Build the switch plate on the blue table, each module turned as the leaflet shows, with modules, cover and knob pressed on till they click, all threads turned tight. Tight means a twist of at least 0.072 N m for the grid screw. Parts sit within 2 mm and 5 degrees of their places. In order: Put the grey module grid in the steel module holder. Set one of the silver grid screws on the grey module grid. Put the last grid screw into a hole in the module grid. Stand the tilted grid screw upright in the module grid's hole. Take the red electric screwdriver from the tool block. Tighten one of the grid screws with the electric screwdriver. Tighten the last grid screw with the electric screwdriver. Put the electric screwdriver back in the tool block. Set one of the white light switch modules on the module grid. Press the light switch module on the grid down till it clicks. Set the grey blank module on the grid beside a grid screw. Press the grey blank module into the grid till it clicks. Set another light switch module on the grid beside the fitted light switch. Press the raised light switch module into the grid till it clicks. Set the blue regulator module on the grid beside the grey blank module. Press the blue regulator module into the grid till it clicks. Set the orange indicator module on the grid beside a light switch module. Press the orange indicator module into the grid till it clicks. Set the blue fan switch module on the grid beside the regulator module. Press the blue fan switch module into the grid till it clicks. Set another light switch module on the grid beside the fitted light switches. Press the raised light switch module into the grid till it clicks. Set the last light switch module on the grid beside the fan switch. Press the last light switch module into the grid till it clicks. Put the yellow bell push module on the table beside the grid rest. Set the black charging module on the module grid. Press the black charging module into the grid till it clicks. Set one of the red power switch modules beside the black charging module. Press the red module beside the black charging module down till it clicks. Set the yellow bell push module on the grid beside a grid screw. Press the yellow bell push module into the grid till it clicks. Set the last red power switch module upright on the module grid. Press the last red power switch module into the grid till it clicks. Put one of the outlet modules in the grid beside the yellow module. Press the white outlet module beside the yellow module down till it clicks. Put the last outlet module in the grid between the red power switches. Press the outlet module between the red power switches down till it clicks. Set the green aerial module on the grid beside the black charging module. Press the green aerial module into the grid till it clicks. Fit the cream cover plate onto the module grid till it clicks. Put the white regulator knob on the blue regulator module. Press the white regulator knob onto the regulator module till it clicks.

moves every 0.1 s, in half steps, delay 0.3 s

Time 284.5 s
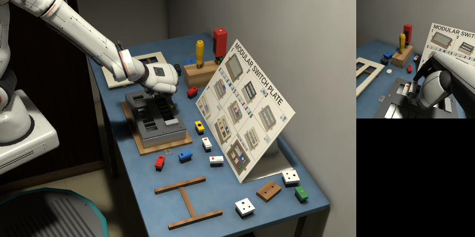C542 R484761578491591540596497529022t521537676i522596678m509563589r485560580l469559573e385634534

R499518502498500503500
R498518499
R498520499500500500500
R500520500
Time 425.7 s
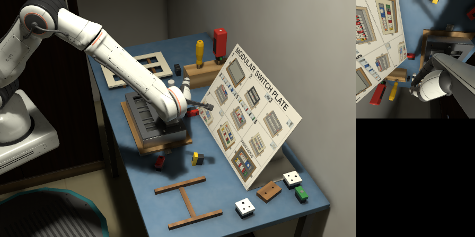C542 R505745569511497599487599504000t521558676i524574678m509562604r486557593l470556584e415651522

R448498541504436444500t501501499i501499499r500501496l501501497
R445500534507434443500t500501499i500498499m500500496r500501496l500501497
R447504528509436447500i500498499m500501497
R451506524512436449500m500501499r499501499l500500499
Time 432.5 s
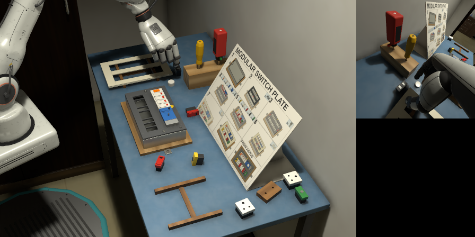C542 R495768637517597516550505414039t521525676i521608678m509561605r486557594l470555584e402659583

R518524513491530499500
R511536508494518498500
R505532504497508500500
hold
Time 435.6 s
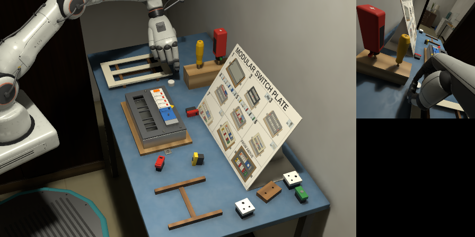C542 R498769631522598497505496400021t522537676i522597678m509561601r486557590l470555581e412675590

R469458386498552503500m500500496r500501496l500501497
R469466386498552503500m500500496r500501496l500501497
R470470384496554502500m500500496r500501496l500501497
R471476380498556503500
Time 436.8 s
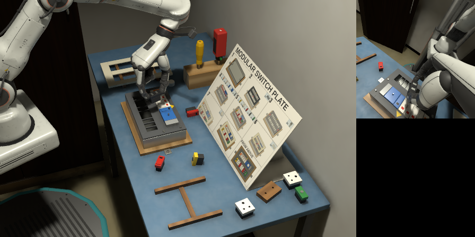C542 R479752557507598480410497456022t522536676i522597678m509564590r486560580l469559572e414652553

R496522495
hold
hold
hold
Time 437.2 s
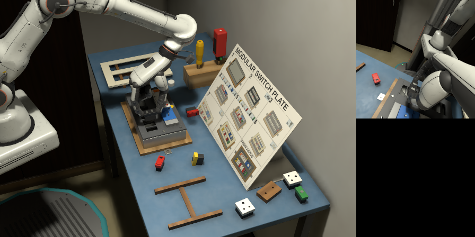C542 R476760547502598479405495470023t522536676i522597678m509564589r486561580l469560572e417654550

hold
R497500500
hold
hold
hold
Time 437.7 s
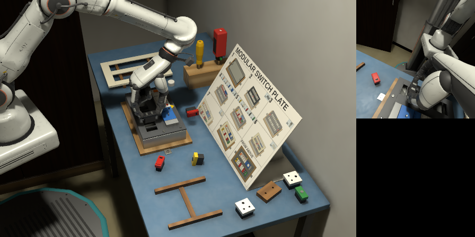C542 R476761547502598478405495470023t522536676i522597678m509564589r486561580l469560572e417654550

R498506499502500501500
R498516496506502502500
R498520496
R498520499
R497520500
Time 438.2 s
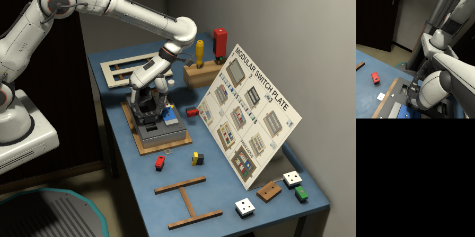C542 R476762547501598479405495470023t522536676i522597678m509564589r486561580l469560572e418654549

R498520499
R498516499
R498512499
R498508499
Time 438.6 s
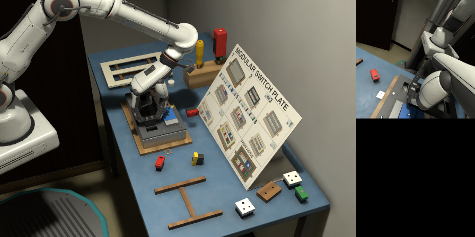C542 R476767547501598481404495471023t522536676i522596678m509564589r486561580l469560572e419656550

hold
hold
R498500499t501512498i501488498
R498498499t500501500i500499500
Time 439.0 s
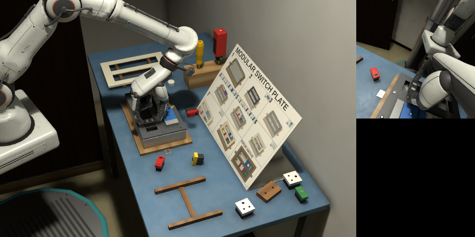C542 R476769547501598481404495471023t522537676i522597678m509564589r486561580l469560572e420656550

Rt500499500i500501500
R498494499t500498500i500501500
R497482500t500498500i500502500
R500470500t500498500i500502500
R509470504502498497500t500491500i500509500m500499506r500499502l501497503
R523480509506498492500i500508500m500499508r500497509l500498504
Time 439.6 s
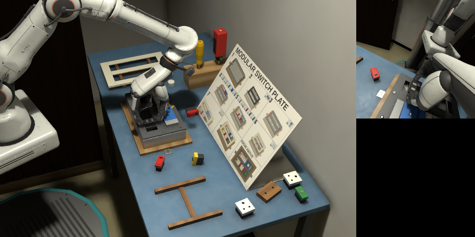C542 R476767547501598481404495471026t522534676i522599678m509564589r486561580l469560572e419656550

R535490516508498489500m500499508r500499507l501497508
R540496517509498487500m499500508r500499504l501499505
R528508513507498490500m499499508r500500503
R511518505505498494500l501500502
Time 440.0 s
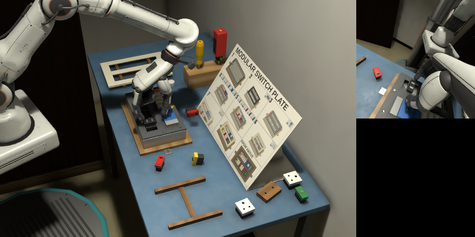C542 R481763550506599485405501470038t521526676i522608678m509563597r486558587l469557577e418655549

R502522501r500500503l500500502
R498524499m500500501r500500503l500500502
R500524497i499501500r500500503l500500503
Rm500500501
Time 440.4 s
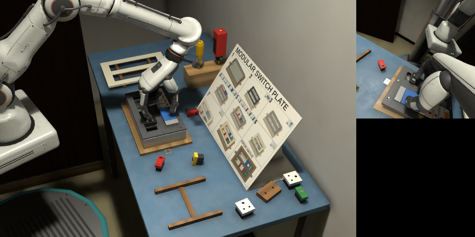C542 R486765552510599488405506469039t522525676i522608678m508562604r486558590l470556581e419656550

Rr500499502
R500512500l501499501
R500510500i500500501
R500498500
R498482499i499500501
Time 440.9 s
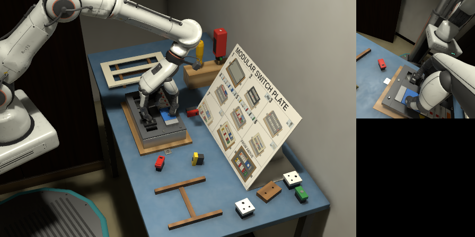C542 R486766551509599488405505469039t522525676i521608677m508562605r486558594l470555584e420657550

R497466498502498497500i499500501
R497454490501494498500
R497452466502480504500i501499499
R497456439503462507500
R497474412503442510500i500499499
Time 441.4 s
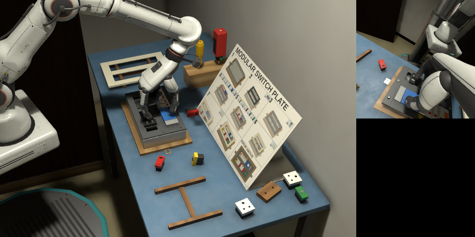C542 R486762551511599489406506467039t522525676i521609679m508562605r486557594l470555585e417654549

R499498393501430513500
R500528388499428514500
R500554391498430513500
R498570407495438511500
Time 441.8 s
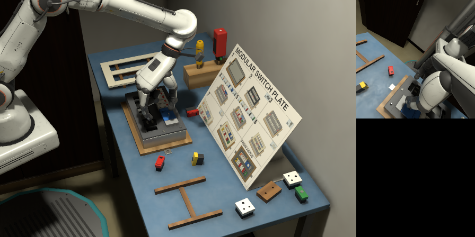C542 R485755537508600495422503438039t521525676i522608678m508562605r486557594l470555585e410647543

R498574427494450508500
R499562454495468504500
R498546479496486502500
R498524496
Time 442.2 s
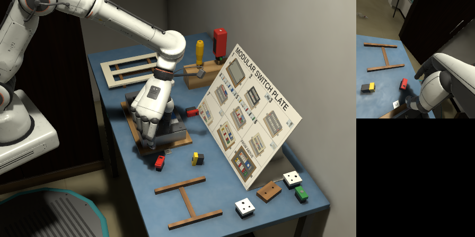C542 R485767515500600498461498408039t521525676i521608678m508562605r486557594l470555585e409646539

R498508499497500498500
hold
hold
R499512502t500503500i500498500
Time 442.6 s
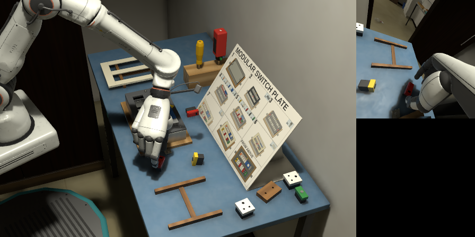C542 R485775511498600496470496405039t521525676i521608678m508562605r486557594l470555585e411647538

R499524502t500505500i500496500
R500526500t500505500
R500518500t500504500i500496500
R498508499t500504500i500496500
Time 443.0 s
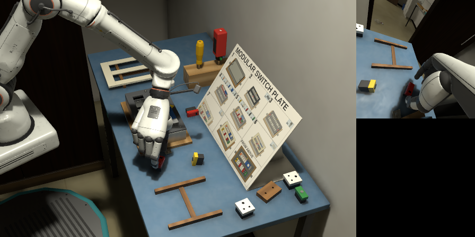C542 R485777511499600495470495405037t522526676i521607678m508562605r486557594l470555585e413648539

Rt500504500i500496500
Ri500496500
Rt500503500i500496500
Rt500503500i500496500
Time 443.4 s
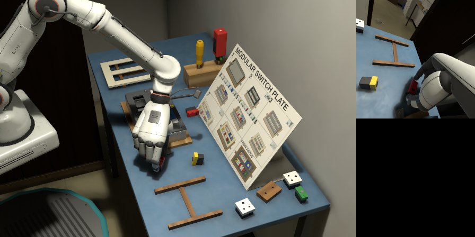C542 R485781511499600495470495405030t521532676i522603678m508562605r486557594l470555585e414649539

R497494500t500503500i500496500
R499476502t500504500i499496500
R498452506500504500500i500496499
R494422523501516498500t501513497i501487497m500500496r500500496l500501497
R485402544500530500500t502521494i503478494m500500495l501500496
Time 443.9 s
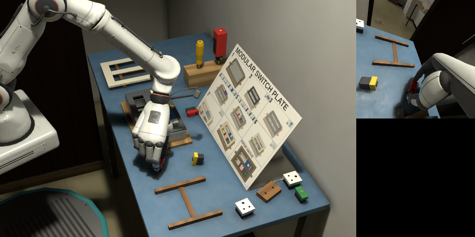C542 R485780511499600495470495405024t521535677i522599678m509562605r486557594l470555585e413649539

R479402569502546501500t502524493i503477494r500500496l501501496
R475416593502562501500t502524494i503476494m500500495r500500496l501501496
R470444609500572503500m500500496r500500496
R470474616502576504500m500500496r500501496l501501497
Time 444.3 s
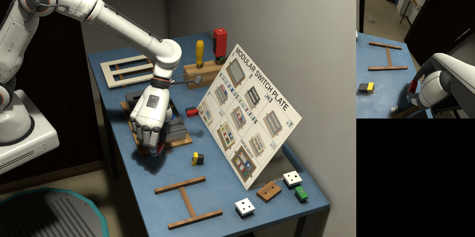C542 R483762518499600495455495411021t522537676i522598678m509562601r486557590l470556581e407645540

R472506610503574502500m500500496r500501496l500501497
R475530593503564502500
R482544559503540502500i503476493m500500496r499501496l500501497
R490542527504518501500m500501496r499501496l500501497
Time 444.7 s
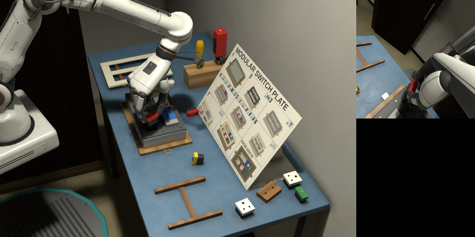C542 R478752541497600496416496446021t522537676i522597678m509562596r486558586l470557577e413649545

R495524506504506501500
R497508500m500501497r500502498l500501498
hold
R498498499503500500500
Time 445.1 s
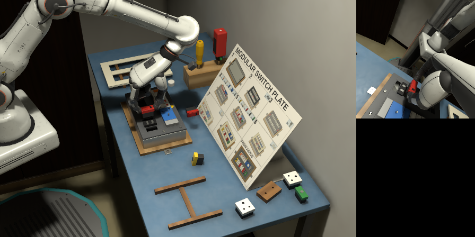C542 R474760552496600497405495469021t522537676i522597678m509562591r486559581l469559574e417653547

R498500499
R498506499
R500514500501498498500
R500514500
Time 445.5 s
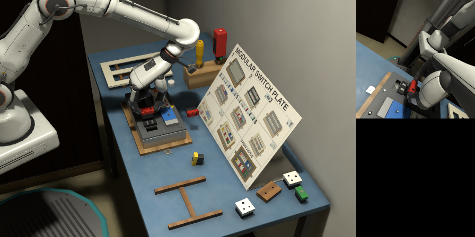C542 R475761552496600498405495469022t522537676i521597678m509563589r486560580l469559572e417653547

R498512499
R498512499
R498512499
R498512499
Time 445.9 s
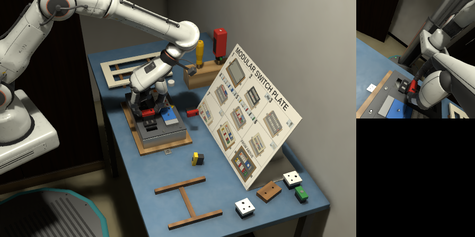C542 R475764552496600499405496468022t522537676i521597678m509563589r486560580l469559572e418654547

R497514500
R498516499t501524493m500501500r499501499
R498514499
hold
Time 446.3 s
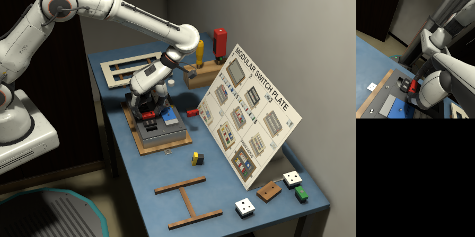C542 R475767552496600499405496468022t522537676i521597678m509563589r486560580l469559572e419655547

hold
hold
Rt501512497i502488497
R498498499t500501500i500499500
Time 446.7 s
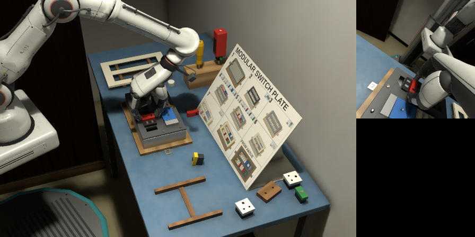C542 R475769552496600499405496468023t521537676i522598678m509564589r485561579l469559572e420655547

Rt500499500i500501500
R498494499t500498500i500501500
R497482500t500498500i500502500
R500472500t500498500i500502500
R509472504501500496500t500491500i500508500m500499506r500498505l501498504
R523482509503500492500t500491500m500499508l500498504
R535488516504502488500m500499508r500498510l501497508
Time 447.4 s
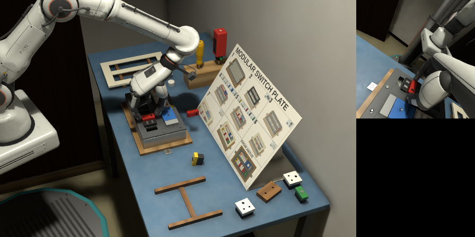C542 R475765552496600499405496468027t521534676i521601678m509564589r485561579l469559572e418654547

R538496515505502486500t500497500m500500509r500499507l500499505
R526508512503500490500m500499508r500500505l501500505
R511518505502500494500m500499506r500500503l501500502
R503522502r500500503l501500502
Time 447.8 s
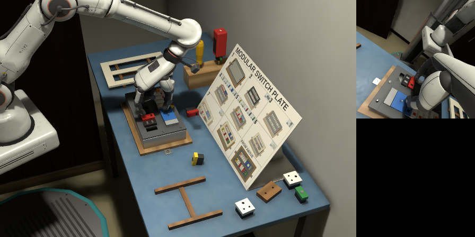C542 R483763555504600501405504469038t521526676i521608678m509562599r486558589l469556580e419654547

R501526498m500500501l500500502
R500524497r500499502l500500502
R500514500i500499501
Rm500500501r500499501l501499501
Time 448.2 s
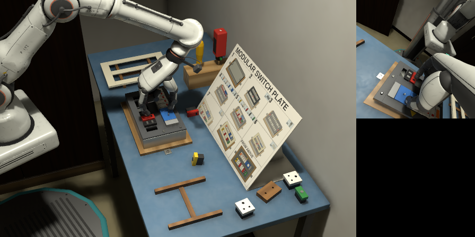C542 R484766556505600501405505470039t521525676i521609677m509561605r486558592l469556582e420656548

Ri500499501l501499501
R500512500t500503500i500498500
R498500499t500509500i500492500
R498484499t500512500i500488500
R500468497t500505500i500488500
